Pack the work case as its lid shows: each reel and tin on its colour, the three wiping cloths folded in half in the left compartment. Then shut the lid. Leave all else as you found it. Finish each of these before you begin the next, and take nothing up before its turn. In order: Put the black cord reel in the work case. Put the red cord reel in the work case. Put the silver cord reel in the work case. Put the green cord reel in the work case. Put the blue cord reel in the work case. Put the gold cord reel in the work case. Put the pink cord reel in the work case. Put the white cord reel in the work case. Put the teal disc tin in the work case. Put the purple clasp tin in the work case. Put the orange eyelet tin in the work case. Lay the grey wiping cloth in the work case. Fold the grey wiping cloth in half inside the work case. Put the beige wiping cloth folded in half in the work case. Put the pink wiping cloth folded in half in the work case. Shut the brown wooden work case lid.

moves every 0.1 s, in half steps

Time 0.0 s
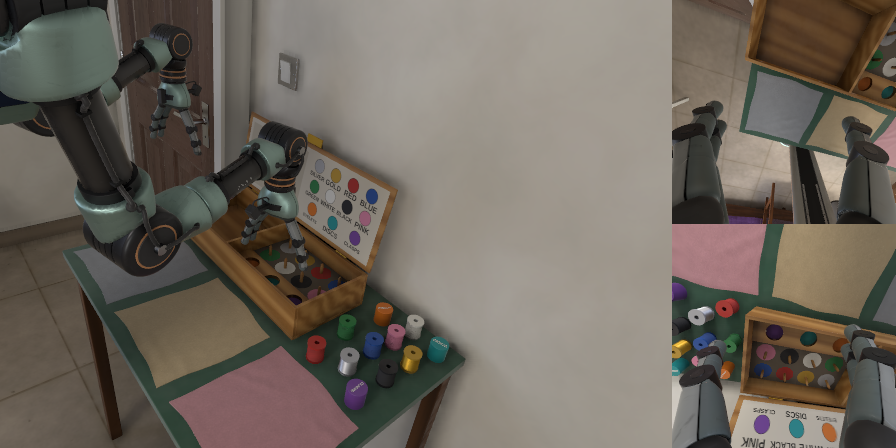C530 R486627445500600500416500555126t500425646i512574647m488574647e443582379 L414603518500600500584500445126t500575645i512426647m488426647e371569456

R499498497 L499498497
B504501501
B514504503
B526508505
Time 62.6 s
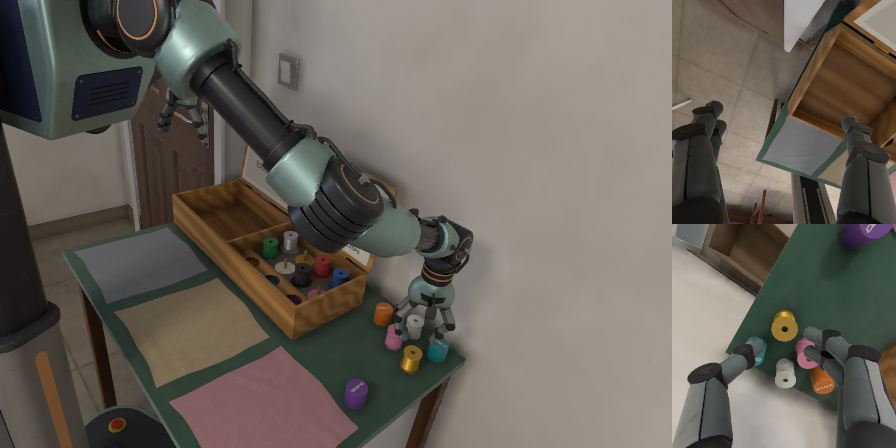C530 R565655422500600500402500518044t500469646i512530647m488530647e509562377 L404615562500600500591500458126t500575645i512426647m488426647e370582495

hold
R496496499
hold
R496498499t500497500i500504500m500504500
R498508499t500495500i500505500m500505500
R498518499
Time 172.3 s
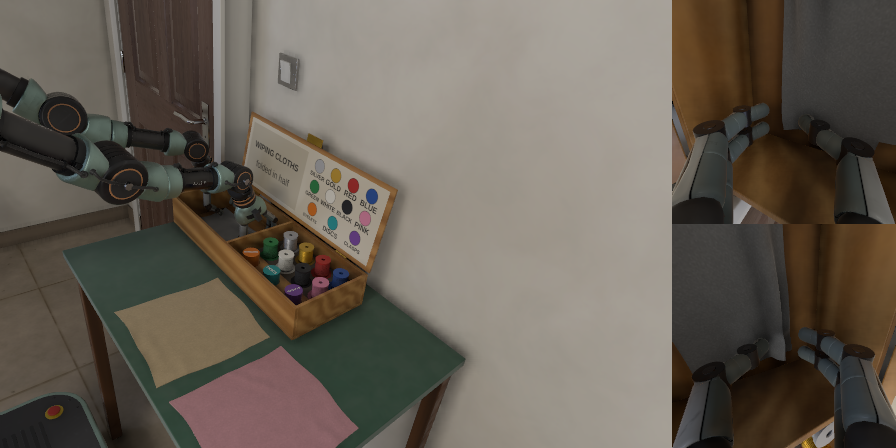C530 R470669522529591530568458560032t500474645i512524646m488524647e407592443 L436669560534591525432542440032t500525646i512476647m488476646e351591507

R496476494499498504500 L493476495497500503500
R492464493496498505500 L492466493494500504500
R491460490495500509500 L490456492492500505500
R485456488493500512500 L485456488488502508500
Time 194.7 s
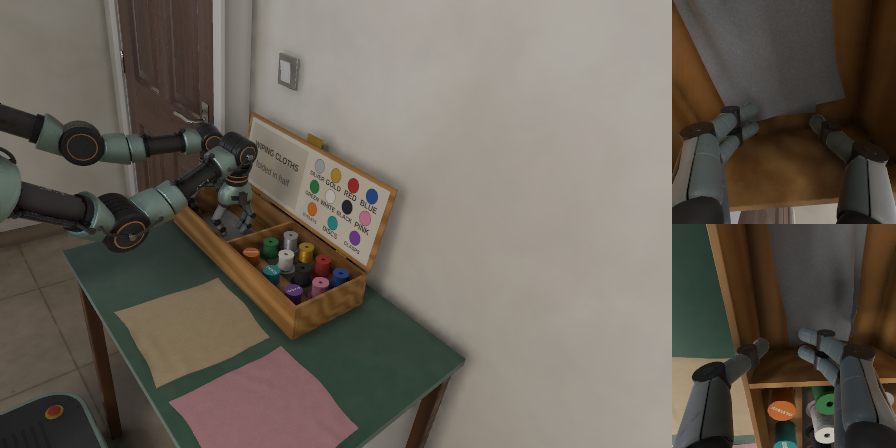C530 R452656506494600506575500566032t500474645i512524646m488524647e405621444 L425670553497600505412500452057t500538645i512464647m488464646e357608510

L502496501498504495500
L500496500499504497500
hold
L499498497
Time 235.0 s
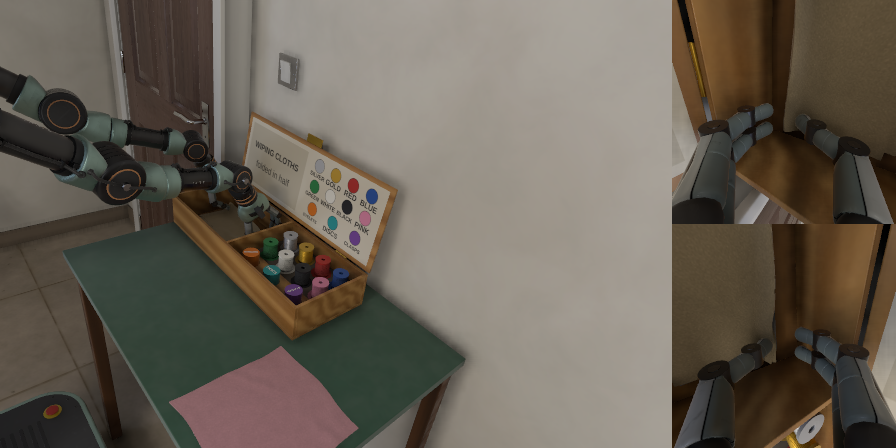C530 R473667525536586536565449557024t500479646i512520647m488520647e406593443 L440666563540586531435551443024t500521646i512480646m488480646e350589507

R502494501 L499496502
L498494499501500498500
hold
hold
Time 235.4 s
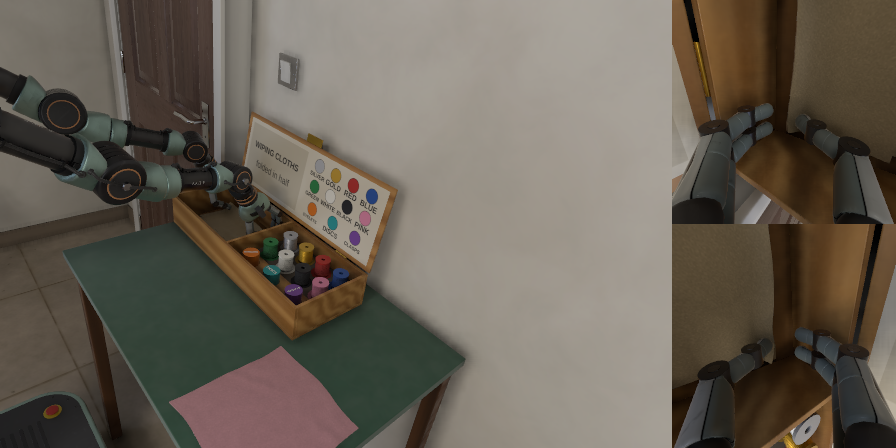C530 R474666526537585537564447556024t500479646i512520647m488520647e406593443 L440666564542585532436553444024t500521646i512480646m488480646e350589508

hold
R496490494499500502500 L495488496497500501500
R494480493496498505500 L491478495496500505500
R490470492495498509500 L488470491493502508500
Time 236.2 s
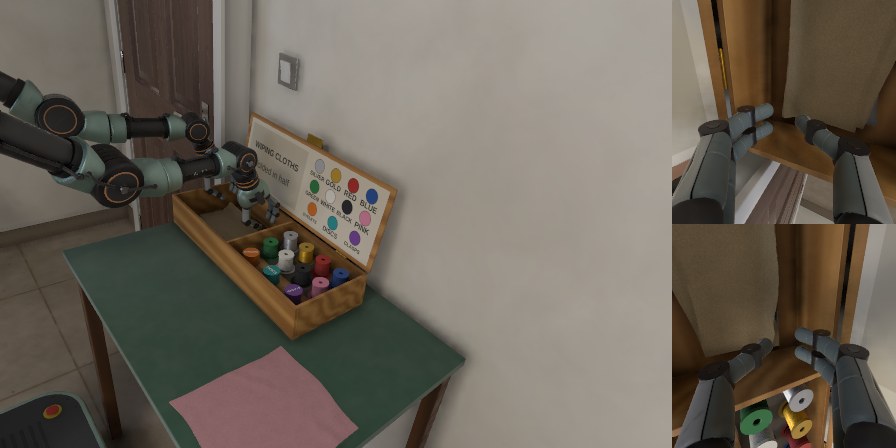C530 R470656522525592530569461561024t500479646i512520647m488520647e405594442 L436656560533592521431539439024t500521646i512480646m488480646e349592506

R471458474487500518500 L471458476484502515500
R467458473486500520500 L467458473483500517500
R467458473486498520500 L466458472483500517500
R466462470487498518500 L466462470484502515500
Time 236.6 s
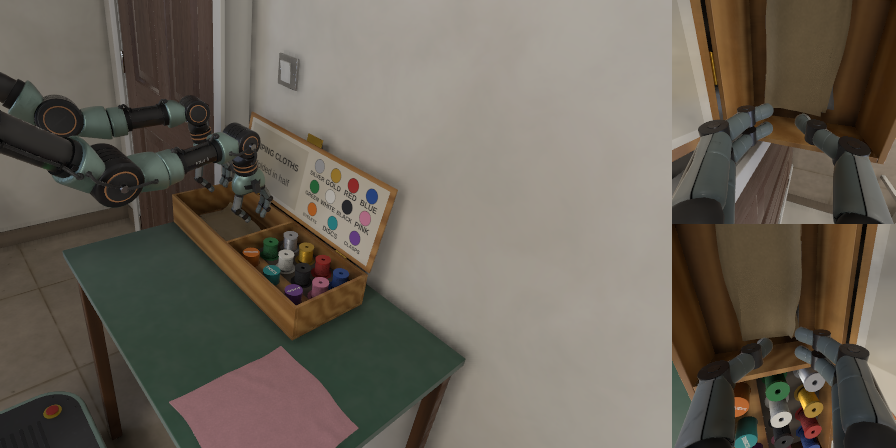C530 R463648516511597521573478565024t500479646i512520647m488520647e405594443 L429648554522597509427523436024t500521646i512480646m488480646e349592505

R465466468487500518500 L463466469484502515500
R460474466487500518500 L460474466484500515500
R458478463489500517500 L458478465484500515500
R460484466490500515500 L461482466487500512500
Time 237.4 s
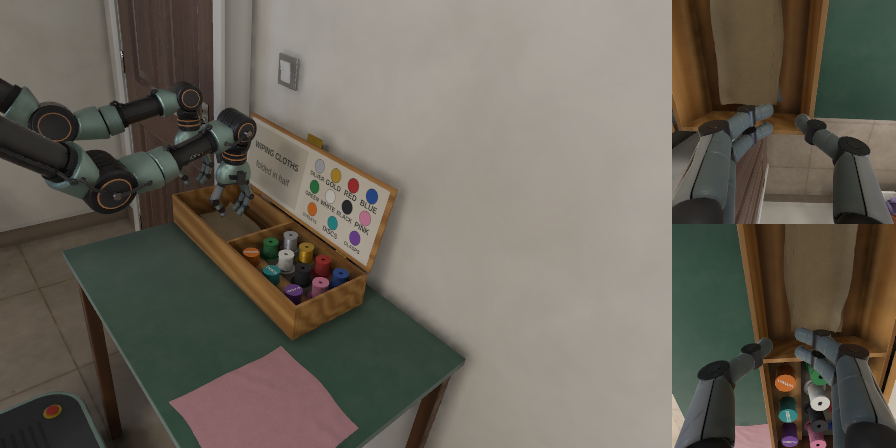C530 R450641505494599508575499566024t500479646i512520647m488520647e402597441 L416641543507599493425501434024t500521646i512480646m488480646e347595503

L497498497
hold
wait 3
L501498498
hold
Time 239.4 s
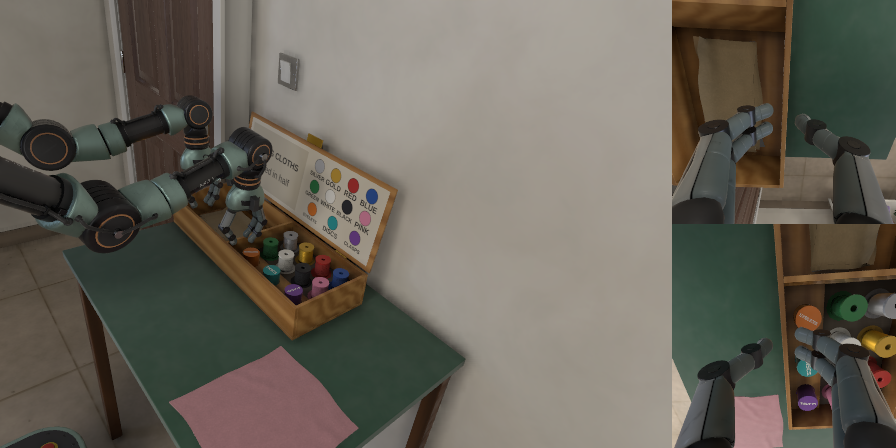C530 R463641475493599508575500566024t500479646i512520647m488520647e416597408 L429641513507599492425500434024t500521646i512480646m488480646e362595470

B478437500
B478434500
B477433500
B476432500
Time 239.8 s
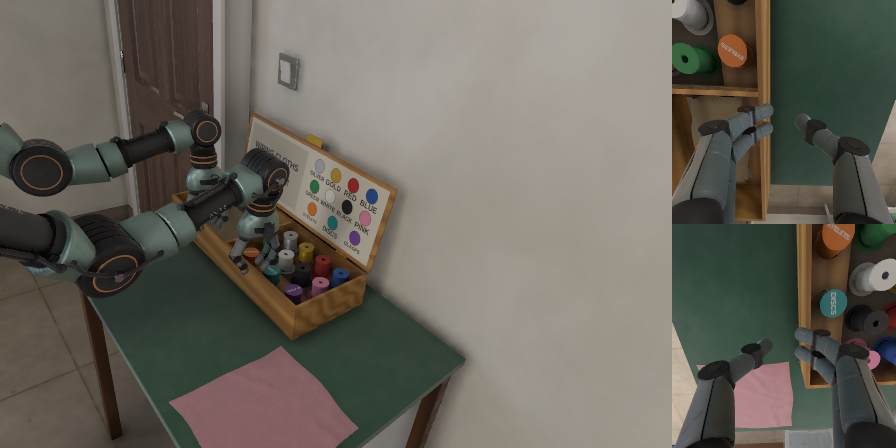C530 R476641444493599508575500566024t500479646i512520647m488520647e428597381 L442641483507599492425500434024t500521646i512480646m488480646e373595442

B476432500
B477434500
B478434500
B479438500
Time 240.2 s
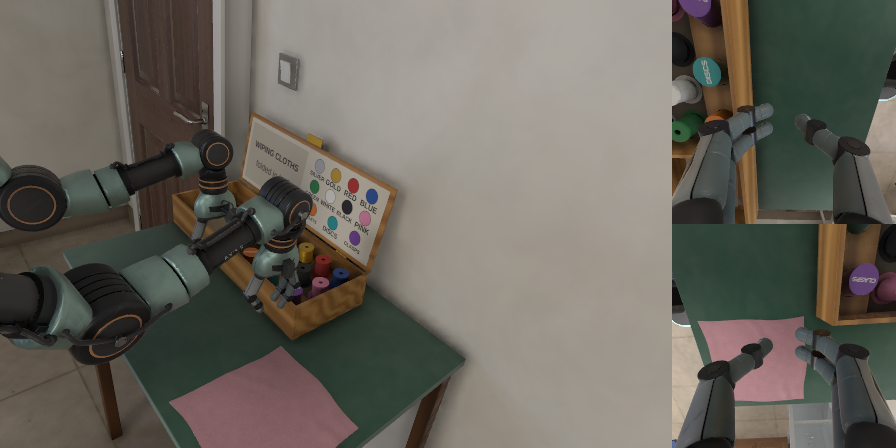C530 R487641419493599508575500566024t500479646i512520647m488520647e440597352 L453641457507599492425500434024t500521646i512480646m488480646e386595414

B479440500
B480442501
B482447501
B483451500
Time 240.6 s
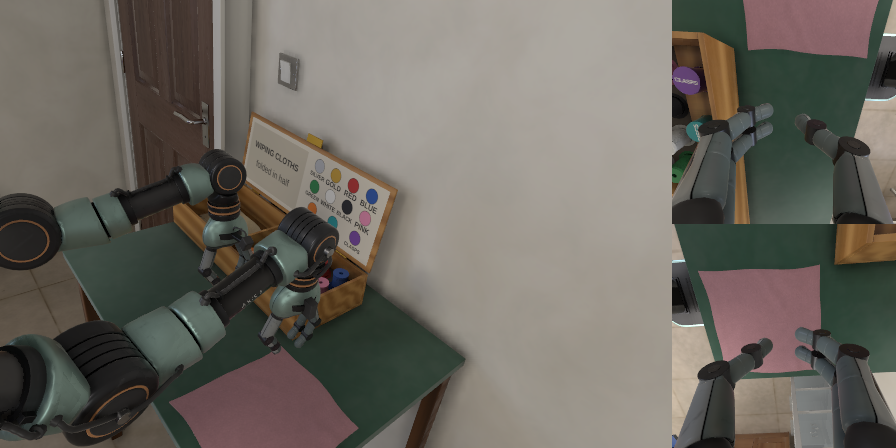C530 R499641391493599508575500566024t500479646i512520647m488520647e451597328 L465641430507599492425500434024t500521646i512480646m488480646e396595389

B485458499
B487463500
B490470500
B492477500
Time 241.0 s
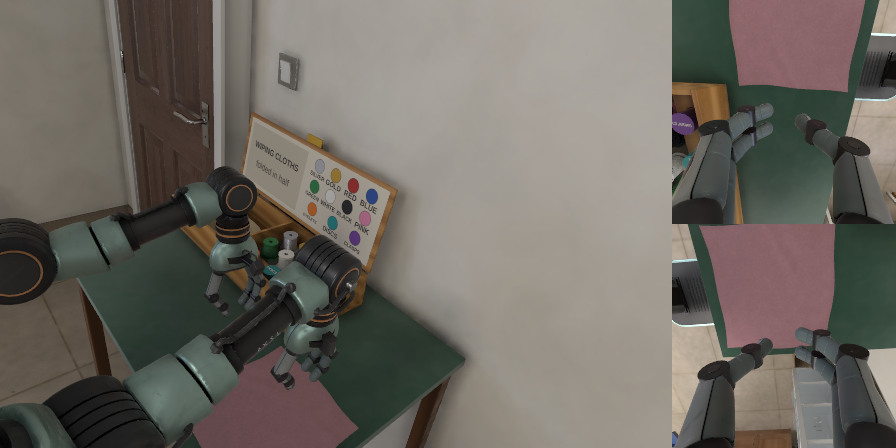C530 R506641375493599508575500566024t500479646i512520647m488520647e458597312 L472641413507600493425500434024t500521646i512480646m488480646e403595373

B495484500
B497491500
hold
hold
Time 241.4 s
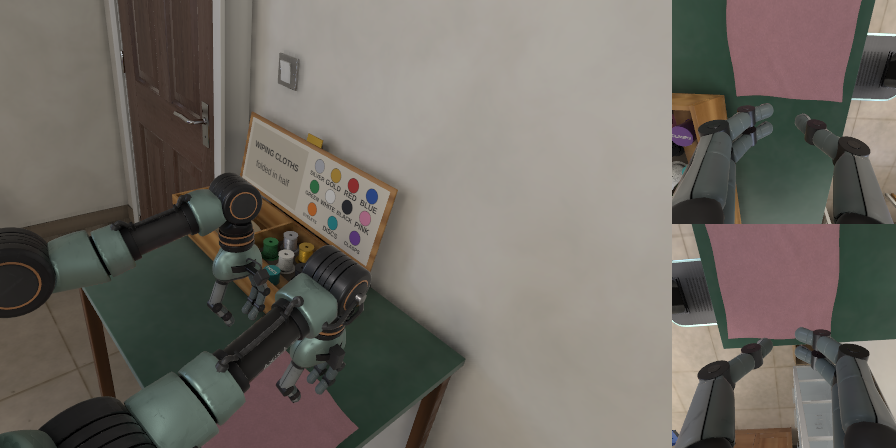C530 R508641371493599508575500566024t500479646i512520647m488520647e460597307 L474641409507600493425500434024t500521646i512480646m488480646e405595369

hold
hold
hold
hold
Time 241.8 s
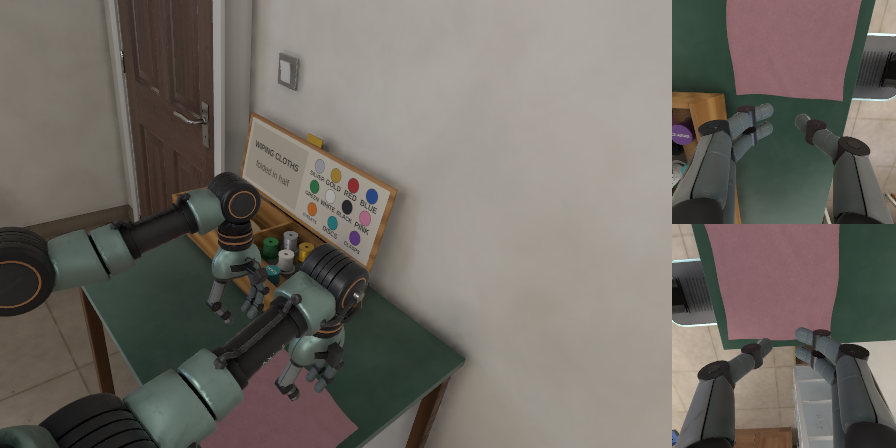C530 R508641371493599508575500566024t500479646i512520647m488520647e460597307 L474641409507599492425500434024t500521646i512480646m488480646e405595369

B500500494
B500500485
L498498499 B500500481
B500500488
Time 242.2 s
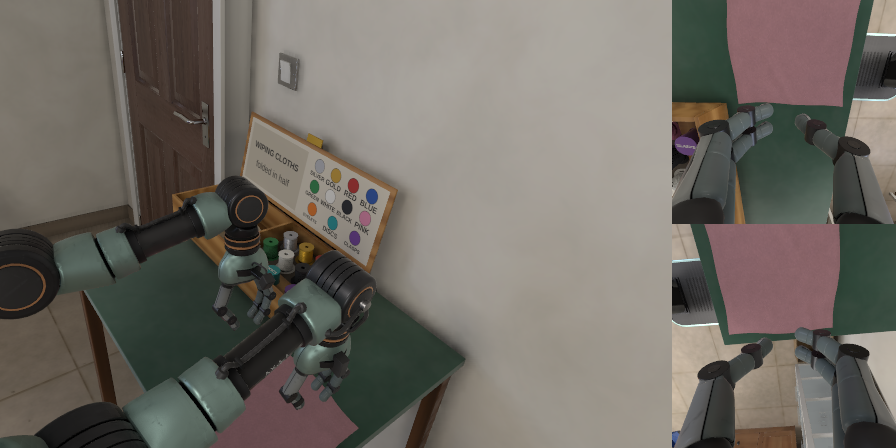C530 R510641367493599508577500563024t500479646i512520647m488520647e460597304 L478641406506599492423500437024t500521646i512480646m488480646e408595368

hold
hold
hold
hold
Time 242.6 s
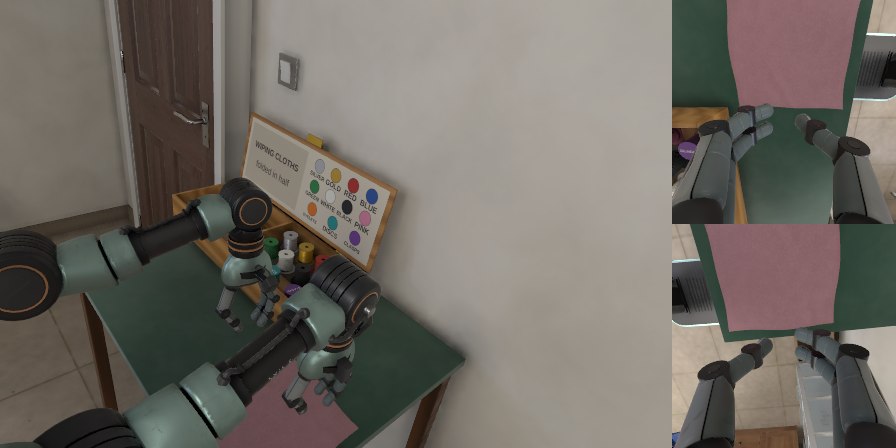C530 R511641365493599508578500563024t500479646i512520647m488520647e460597304 L479641405506599492422500437024t500521646i512480646m488480646e408595368

hold
hold
R498506499t500494500i500506500m500506500 L496506499t500507500i500493500m500494500
R496518500499498497500m500507500 L494518498502498501500
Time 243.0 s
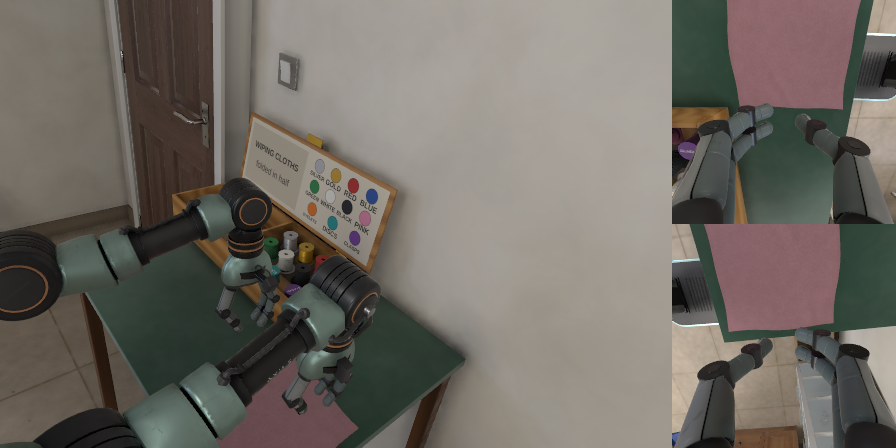C530 R511642366493599508578500563026t500478646i512521647m488521647e460597304 L479641405506599492422500437026t500522646i512479647m488479647e408595368

R496530500497498497500 L493530497504498501500
R495540502497498497500 L491540496504498501500t500502500
R495548502498496495500 L489550496505496504500
R493554502496494494500 L491556496505496504500
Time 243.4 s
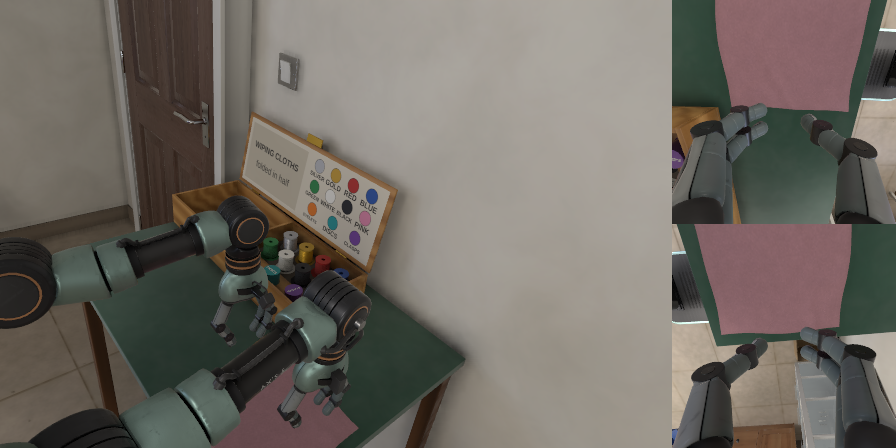C530 R510651366496600506576500564036t500473646i512526647m488527647e459598304 L477650405504600495424500435037t500528646i512473647m488474647e407598366

R494554500495496496500 L491554495506496502500
R493552497495498496500 L489552496506498502500
R493548495495500496500 L489548494505500504500
R491544495497500497500 L492544493503500503500
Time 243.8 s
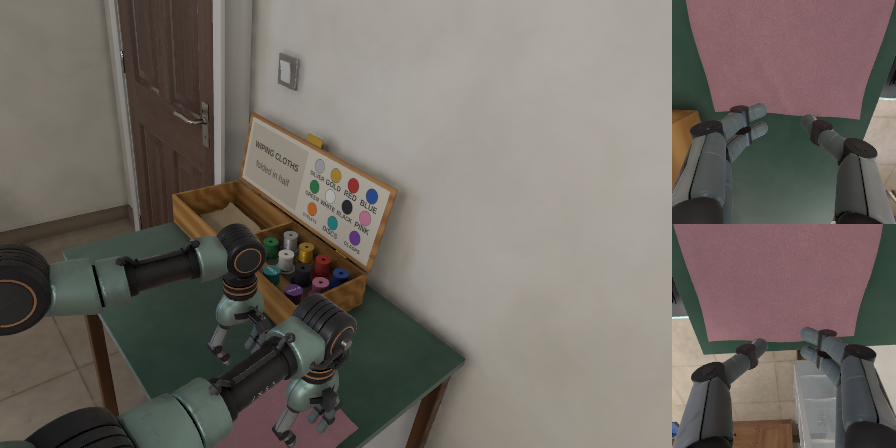C530 R509663366498600501575500566037t500473646i512526647m488527647e458598304 L475662404502600499425500434037t500528646i512473647m488474647e406599365

R493538495499500497500 L494538493503500503500
R494534493499500497500 L494534493
R496526494499500497500 L497524497
R497520497 L496518499
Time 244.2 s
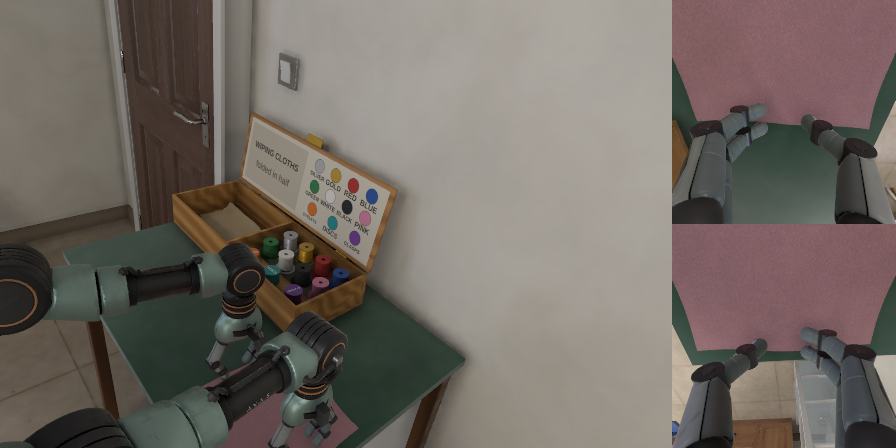C530 R508670365500600500575500566037t500473646i512526647m488527647e458598304 L475670403500600500425500434037t500528646i512473647m488474647e406599365

R497514497 L496514499
R497510497 L497512497
hold
R498500499 L498500499
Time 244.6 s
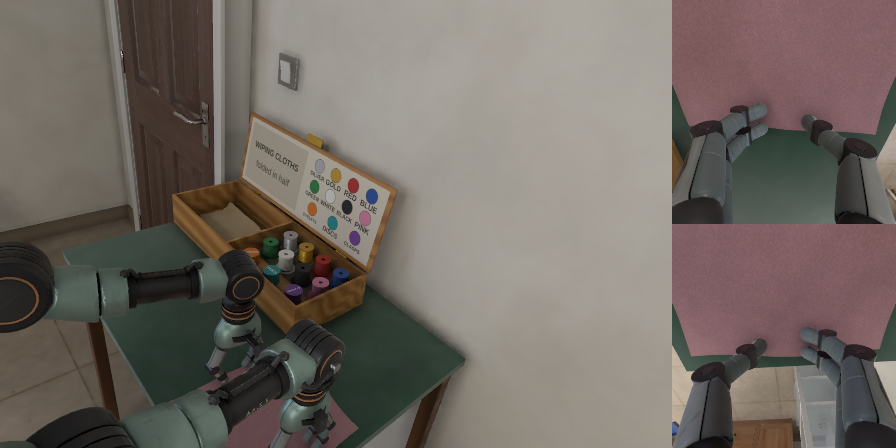C530 R508673365500600500575500566037t500473646i512526647m488527647e459598304 L475673403500600500425500434037t500528646i512473647m488474647e406599365

hold
hold
R499500497 L496502499
R499506497 L497506497
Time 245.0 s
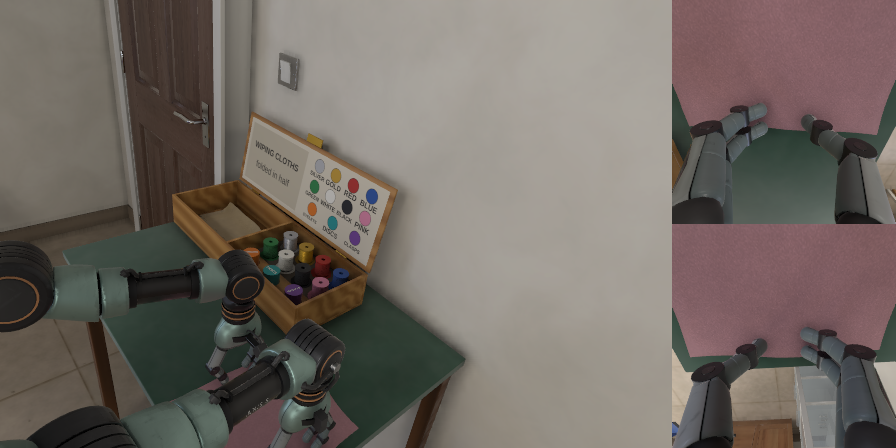C530 R508674365500600500575500566037t500473646i512526647m488527647e459597304 L475674404500600500425500434037t500528646i512473647m488474647e406598366

R499508497 L499506497
R499506497 L498506499
R498502499 L498504499
R496502499 L496502499
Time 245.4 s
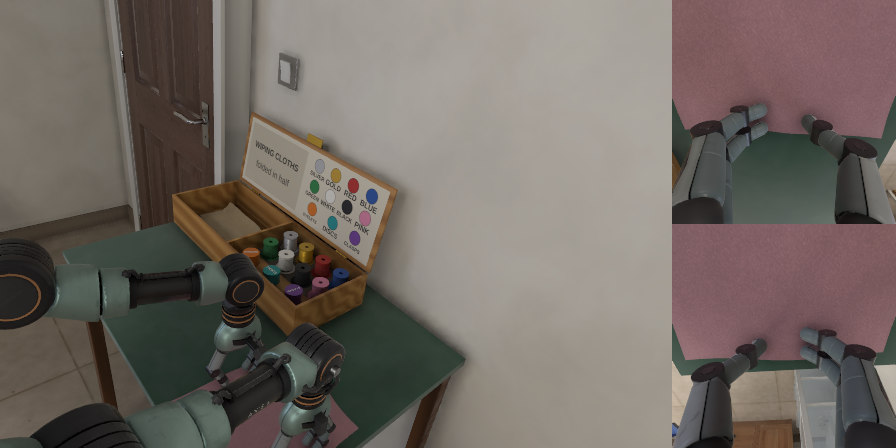C530 R508675365500600500575500566036t500473646i512526647m488526647e460597305 L475675404500600500425500434037t500528646i512473646m488474646e406598366

Ri500501500 L496502499m500499500
R497502497
hold
hold
Rt500505500i500495500m500495500 Lt500495500i500505500m500504500
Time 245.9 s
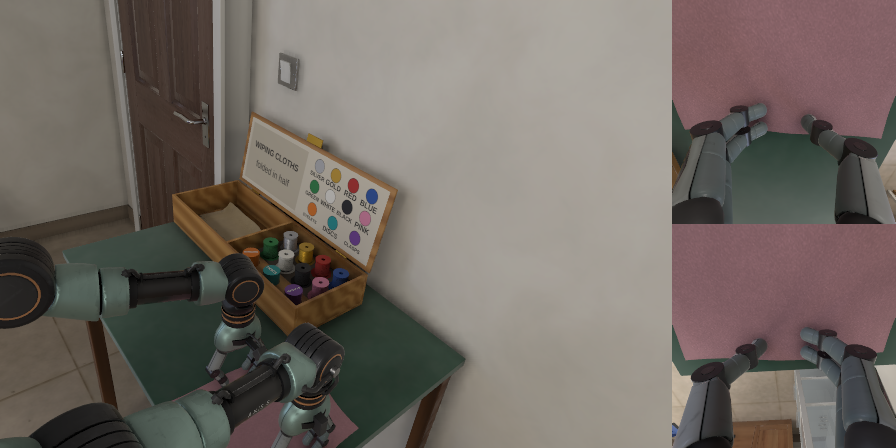C530 R508675365500600500575499566036t500473646i512526647m488526647e460597305 L475675403500600500425500434037t500528646i512473646m488474646e406598366

hold
Rt500506500i500495500m500495500 Lt500494500
Rt500506500i500495500m500495500 Lt500494499i500505500m500504500
Rt500506500i500495500m500495500 Lt500494499i500505500m500504500
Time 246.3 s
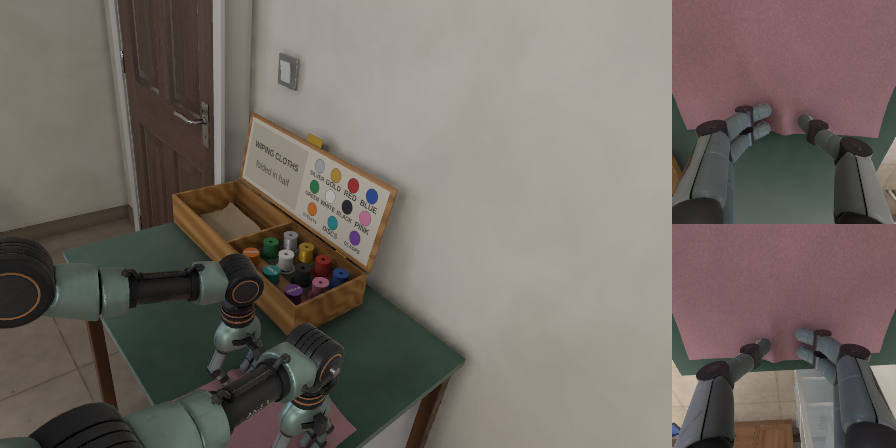C530 R508675365500600500575500566028t500477646i512521647m488522647e460597305 L475675403500600500425500434029t500524646i512478646m488477646e407597366

Rt500506500i500495500m500495500 Lt500494500i500505500m500504500
Rt500506500i500494500m500494500 Lt500495500i500505500m500504500
Rt500507500i500494500m500494500 Lt500496500i500505500m500504500
Rt500507500i500494500m500494500 Lt500495500i500505500m500504500
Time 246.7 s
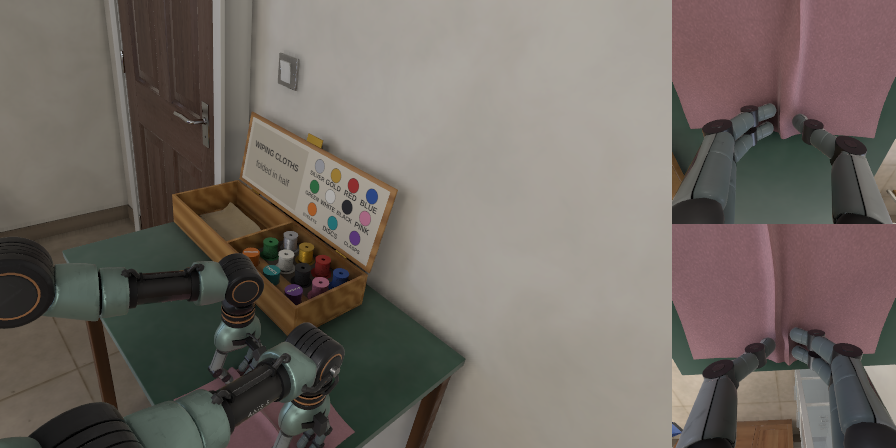C530 R508675365500600500575500566015t500483646i512514647m488516647e460596305 L475675403500600500425500434018t500517646i512484647m488481646e406598366

Rt500502499i500494500m500494500 Lt500495500i500505500m500504500
Ri500494500m500494500 Lt500495500i500505500m500504500
Ri500494499m500494499 Lt500494500i500506500m500504500
R497504497i500494500m500494500 Lt500494500i500506500m500504501
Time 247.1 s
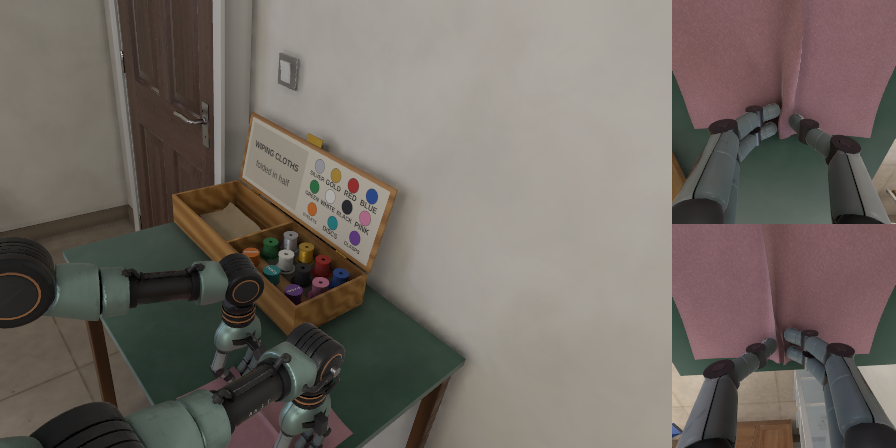C530 R509675365500600501575499566008t500484645i512508647m488509647e460596305 L475675403500600500425500434009t500513646i512488647m488485646e407597367

Ri500495500m500494500 Lt500494499i500506499m500504500
R495502496500500500500i500495500m500495500 Lt500500499i500506499m500505500
R495504496i500495500m500494500 Li500506500m500506500
Ri500498500m500496499 Li500505500
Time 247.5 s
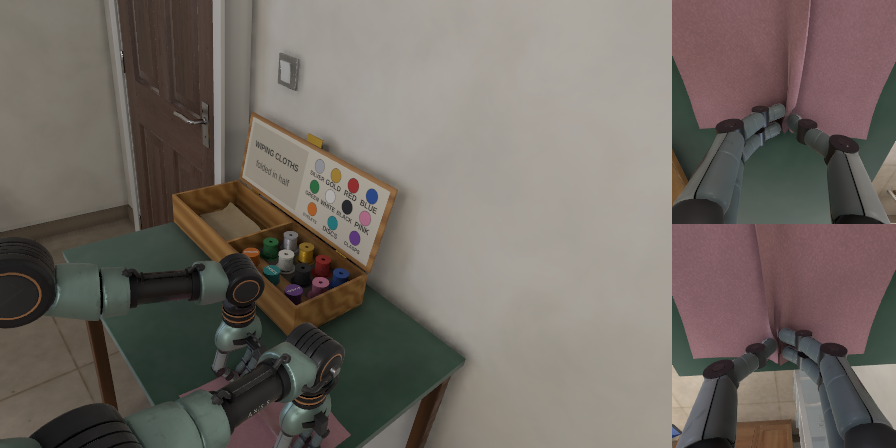C530 R509675366501600501575499566003t500484645i512502647m488505647e460597305 L475675404500600500425500434002t500512645i512494647m488490647e407597367

Rt500507498i500496498m500495498 Li500505500m500505500
Rt500513495i500492495m500491495 Li500505499m500506499
Rt500517493i500489494m500488494
Lm500505500
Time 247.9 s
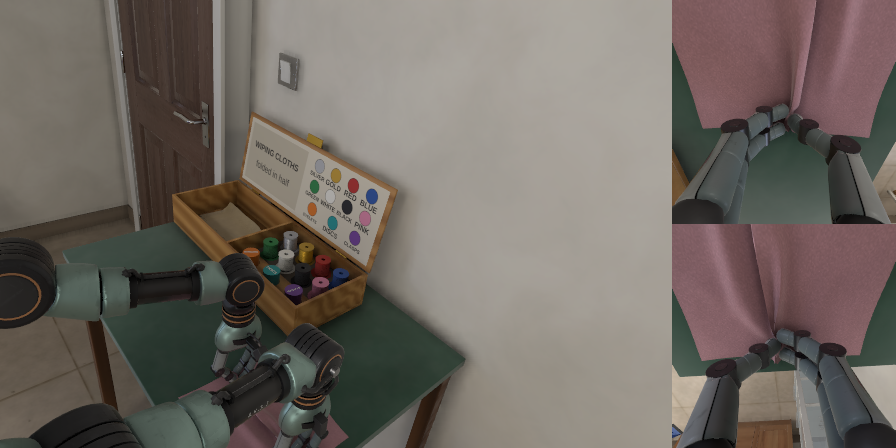C530 R508675365501600501575499566000t500488644i512500645m488501645e460597305 L475675404501600500425500434000t500513645i512497647m488495647e406598366

Lm500505500
Li500501500m500503500
Lt500494498i500505498m500504498
L495504496t500487495i500510495m500508495
Lt500483492i500513493m500512493
Lm500511494
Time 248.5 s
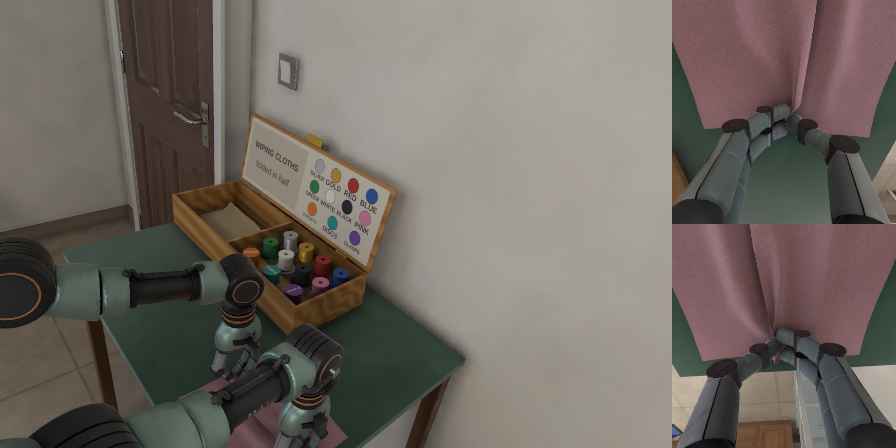C530 R508675365501600501575499566000t500488644i512500645m488501645e460597305 L475675404500600500425500434000t500512645i512498647m488498646e407598366

Lt500485493
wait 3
R497496497 L496496499
R497488497 L496488499
R497480497 L498480499
